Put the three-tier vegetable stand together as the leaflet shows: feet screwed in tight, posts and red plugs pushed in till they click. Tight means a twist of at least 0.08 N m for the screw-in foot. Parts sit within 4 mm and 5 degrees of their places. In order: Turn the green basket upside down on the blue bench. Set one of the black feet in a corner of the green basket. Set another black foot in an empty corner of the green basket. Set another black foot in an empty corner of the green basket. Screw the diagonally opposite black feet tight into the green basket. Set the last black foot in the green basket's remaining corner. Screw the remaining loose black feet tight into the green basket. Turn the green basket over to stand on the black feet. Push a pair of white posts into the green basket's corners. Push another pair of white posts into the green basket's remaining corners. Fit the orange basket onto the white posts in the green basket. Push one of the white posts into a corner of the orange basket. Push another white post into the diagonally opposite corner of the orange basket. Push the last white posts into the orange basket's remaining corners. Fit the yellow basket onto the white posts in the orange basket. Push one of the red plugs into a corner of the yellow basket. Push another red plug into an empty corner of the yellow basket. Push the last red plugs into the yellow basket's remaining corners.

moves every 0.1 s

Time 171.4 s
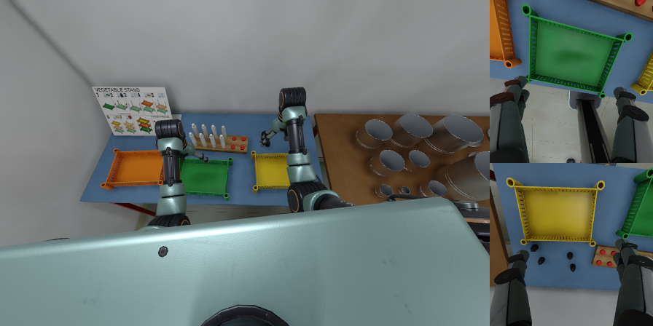C563 R536653358500600500401500489126t500425646i512574647m488574647e545619283 L437666337500600500599500511126t500575645i512426647m488426647e446624259

R500499499t500501500i500499500m500499500 L500499499t500499500i500501500m500501500
R498505496500505502500t500505500i500495500m500495500 L500504498501507498500t500495500i500505500m500505500
R495516492500514504500 L501512496502518495500i500505500m500505500
R492525488499521506500t500503500i500500499m500500499 L501519493502526493500t500497500i500501500m500501500
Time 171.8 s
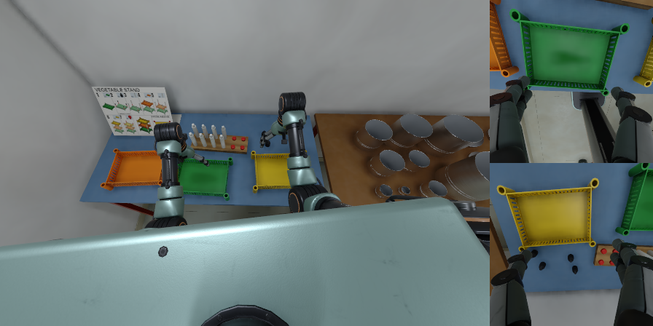C563 R535657356496600500400496503122t500430646i512569647m488569647e545620281 L437670336505600501600495493123t500570646i512431647m488431647e444625258

R490530485499526508500t500508502i500495501m500495501 L501522492503530492500t500492503i500506502m500506502
R489531483498529509500t500501500i500499500m500499500 L501522491505531492500t500499500i500501500m500501500
R489530482497530509500t500506502i500494502m500494502 L501522490506531491500t500494502i500506502m500506502
R489528482496529509500t500497499i500501500m500501500 L500521490507531491500t500488502i500510502m500510502
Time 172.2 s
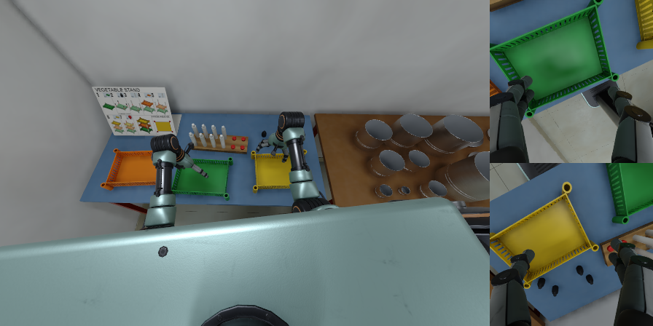C563 R530670350485599500409486540116t500433647i512567647m488567647e548624272 L438678333517599502587486454116t500567647i512433648m488433648e437626253

R489526481495529509500i500501499m500501499 L499520489508531491500t500502499i500498499m500498499
R490525480494530509500 L499519488510531490500t500499500i500501500m500501500
R491523480493529508500 L499517487511529490500t500509497i500494498m500494498
R491521479492528508500 L497516486513528491500t500505498
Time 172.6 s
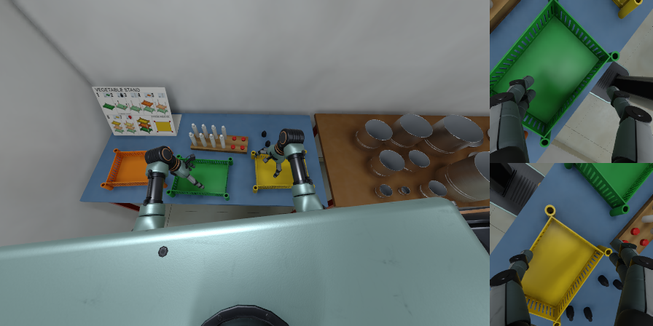C563 R525682341471596501442482579120t500431646i512568647m488568647e551627263 L438688328534594505551486415114t500566647i512435648m488435648e429627247

R491520479492528508500 L496515487515528491500
R492520479491529508500 L495513487515526492500i500498499m500498499
R492518479490528509500 L495510488513522494500
R494515481491526508500 L496506492509515496500
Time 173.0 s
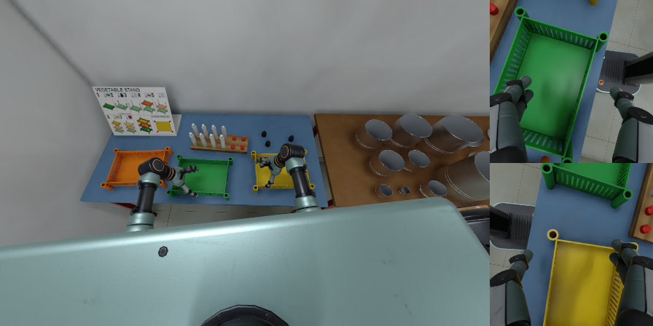C563 R521690333460592502482490598120t500431646i512568646m488568646e553628254 L436693323546588509516502401120t500569645i512432647m488432647e422626241

R496512484492521506500 L499501497504506498500
R497508489494514504500
R499503495
R500499499500501501500
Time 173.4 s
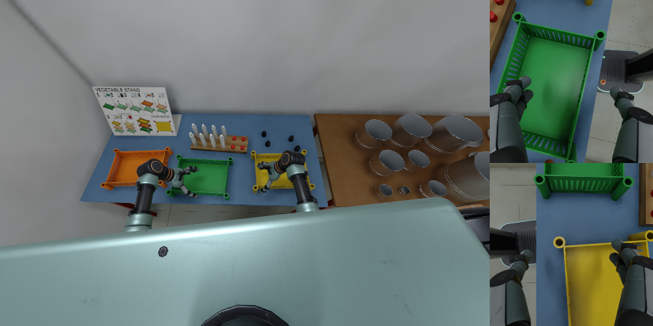C563 R519693329456590503499496600120t500431646i512568646m488568646e554628249 L436693323547588510514504401120t500569645i512432647m488432647e421626240

R500499499
hold
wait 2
R501498498 L501499498
hold
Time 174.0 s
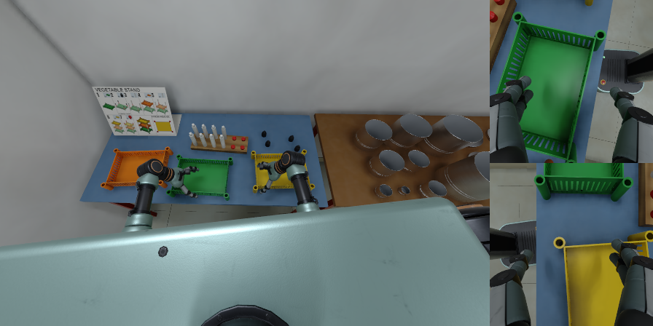C563 R519693329456590503499496600120t500431646i512568646m488568646e554628249 L436693323547588510514504401120t500569645i512432647m488432647e421626240

hold
hold
R500497499 L501496499
R500490499e499491501 L501489499e500491500
R500483499e500482501 L500483499e500482501
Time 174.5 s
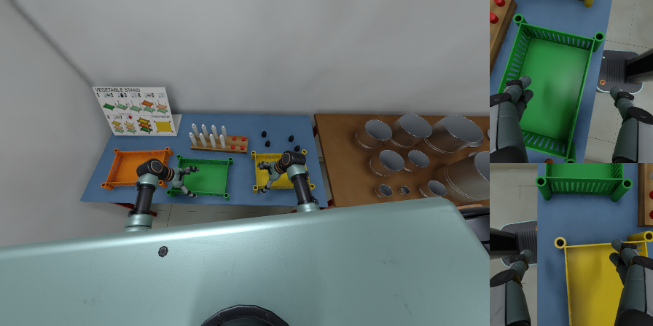C563 R519692329456590503499496600120t500431646i512568646m488568646e554627249 L437693323547588510514503401120t500569645i512432647m488432647e421625240

R501482500e500481501 L500482499e500481501
R501487499e500487501 L500487499e500487501
hold
hold
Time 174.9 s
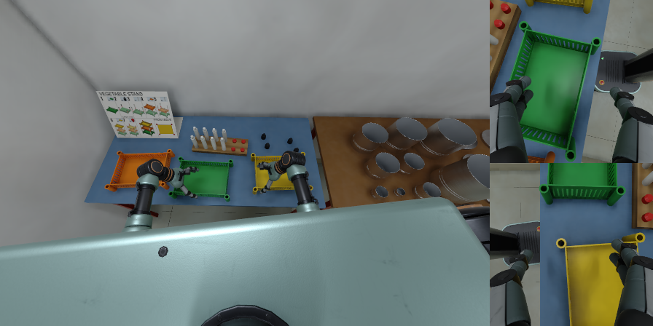C563 R520693329456590503499496600120t500431646i512568646m488568646e554628249 L436693323547588510514504401120t500569645i512432647m488432647e421626240

hold
hold
hold
B501502499
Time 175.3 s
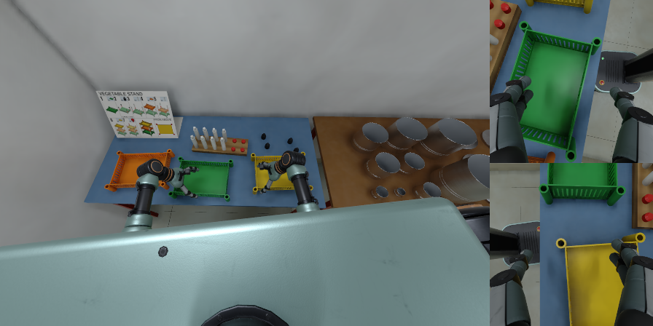C563 R520693329456590503499496600120t500431646i512568646m488568646e554628249 L436693323547588510514504401120t500569645i512432647m488432647e421626240

B503510497
B506522493
B510535488
B514546484
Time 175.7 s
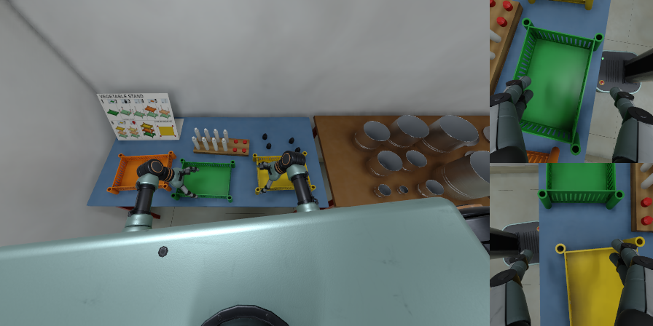C563 R518693329455589503499496600120t500431646i512568646m488568646e551628249 L435693323547588510514504401120t500569645i512432647m488432647e418626241

B516554481
B517557480
B518560480
B517557481
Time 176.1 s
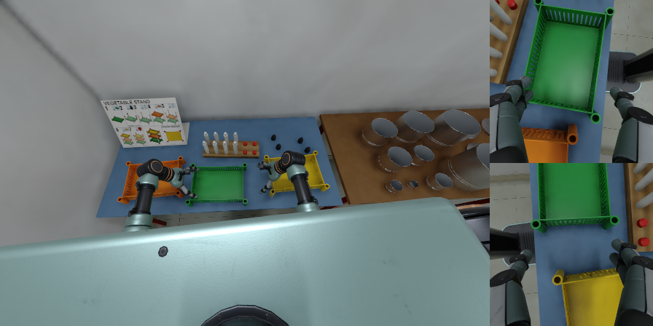C563 R520693329456590503499496600120t500431646i512568646m488568646e555628249 L436693323547587510514503401120t500569645i512432647m488432647e421626240

B515550482
B512543484
B509532489
B506521493
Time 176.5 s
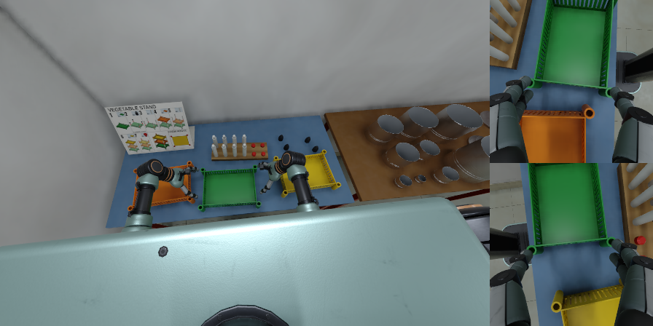C563 R521693328456590503499496600120t500431646i512568646m488568646e556628248 L437693323548587510514503401120t500569645i512432647m488432647e423626239

hold
hold
hold
hold
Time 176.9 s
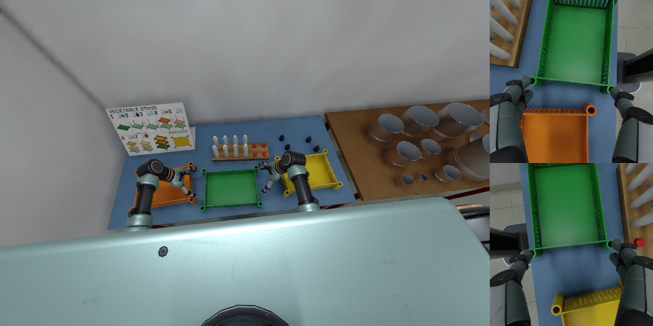C563 R520693329456590503499496600120t500431646i512568646m488568646e554628249 L436693323547588510514504401120t500569645i512432647m488432647e420626240

hold
hold
hold
hold
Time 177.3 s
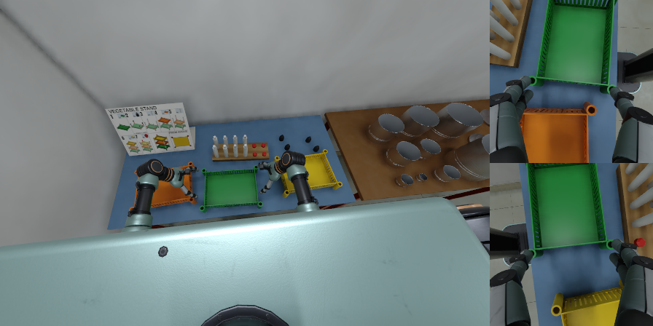C563 R520693329456590503499496600120t500431646i512568646m488568646e555628249 L437693323547587510514503401120t500569645i512432647m488432647e421626240

hold
hold
R501508499 L501508499
R501518499 L501518499
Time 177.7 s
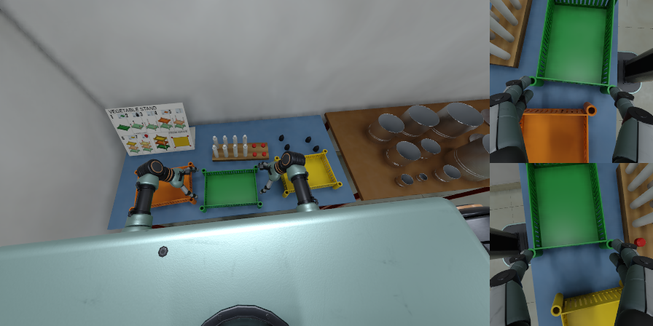C563 R519695329456590503499496600120t500431646i512568646m488568646e554628249 L436695323547588510514504401120t500569645i512432647m488432647e421626240

R501524500 L501524500
R502527500 L502527500
R502523500 L502523499
R502515499 L502515499
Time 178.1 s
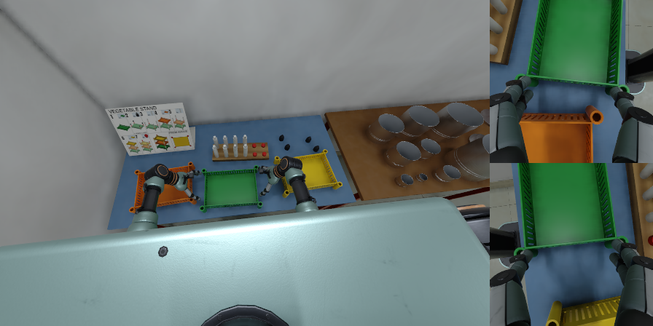C563 R520705329456590503499497600120t500431646i512568646m488568646e555628252 L437706323548587509514503401120t500569645i512432647m488432647e423626244

R501508499 L501508499
L500503499
R500500499
hold
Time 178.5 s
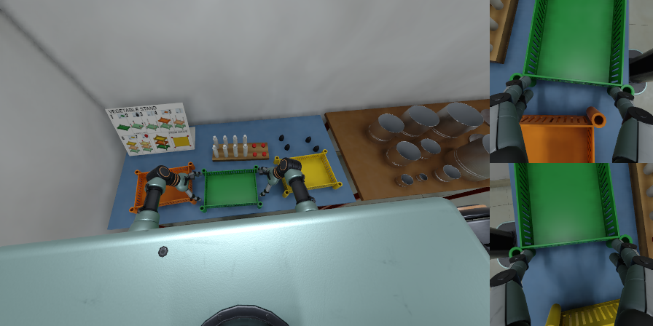C563 R520708329456590503499496600120t500431646i512568646m488568646e555628253 L437708323548587510514503401120t500569645i512432647m488432647e424626245

hold
hold
R501510500 L500510499
R501521500 L500521499
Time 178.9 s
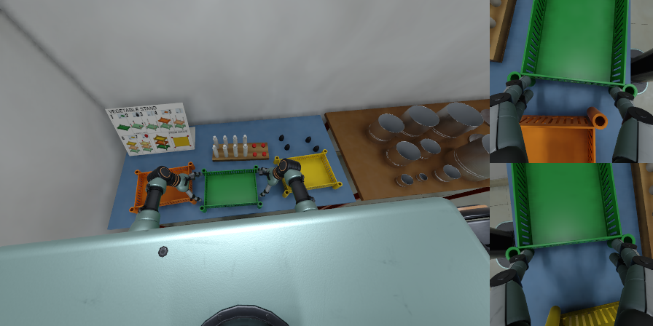C563 R520711329456590503499496600120t500431646i512568646m488568646e555628254 L437711323547587510514503401120t500569645i512432647m488432647e424626246

R501524501 L500524500
R500522501 L501522501
R497517500 L504516500
R494510499 L507510499
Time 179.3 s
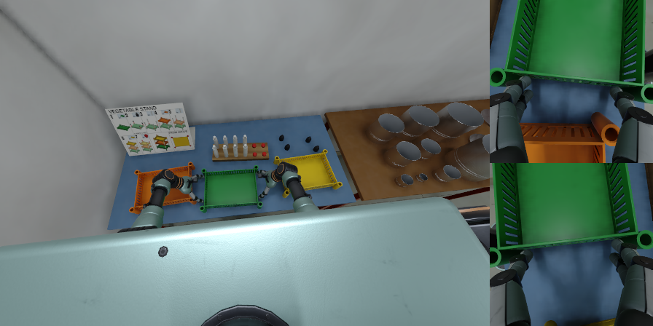C563 R519720329456590503499497600120t500431646i512568646m488568646e554627259 L438720323548587510514503401120t500569645i512432647m488432647e425625252

R493504498 L508504499
R492500498 L508500500
R492499498
L508499500
Ri500499501
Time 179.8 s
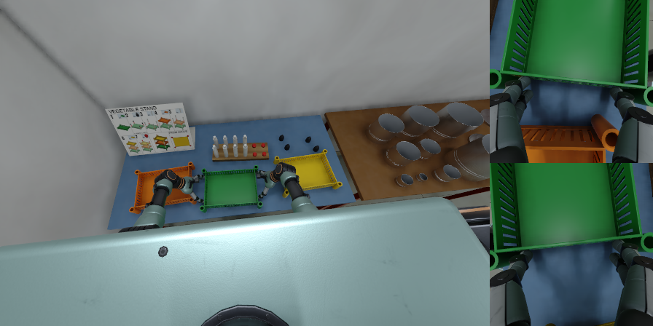C563 R519721329457590503499496600120t500431646i512568646m488568646e553627260 L438721323546588510514504401120t500569645i512431646m488432647e426625253

Rt500500499
R492498499 L508498500i500501501
R492491499 L508492500
R493482498500500502500 L509482500
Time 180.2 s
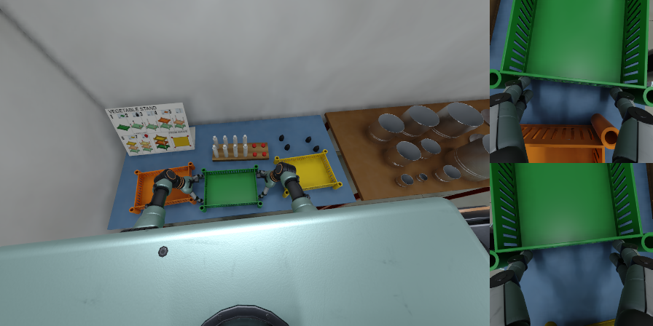C563 R519719329457590503499496600120t500431645i512569646m488568646e553627258 L439719323546588510514503401120t500569645i512431646m488432647e426625252

R494472497499500504500i500498501 L509472498501500497500i500502501
R495463494498500507500 L510463495500500495500
R499457491495499510500t500499500i500497501 L513457491496500491500
R503455488490499514500 L516455487492499487500i500502500
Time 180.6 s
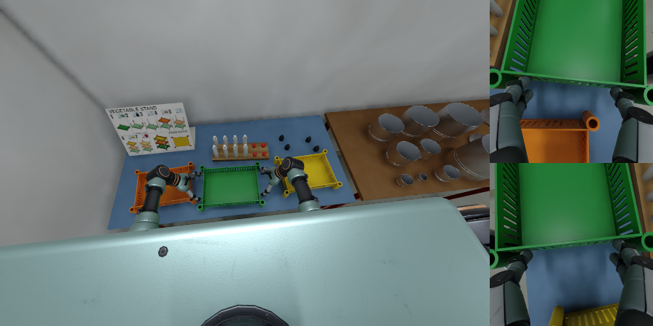C563 R520706328451587500499499600120t500431645i512569647m488568646e557628253 L440706322551586508514501401120t500569645i512431647m488432647e424626244

R503459489484500516500t500500501 L517458488488499484500
R501466492481501517500t500500501i500497501 L516466492484498483500i500502500
R499472496480502516500 L514472495483497483500
R498477496480502515500 L514477494482496483500t500499501
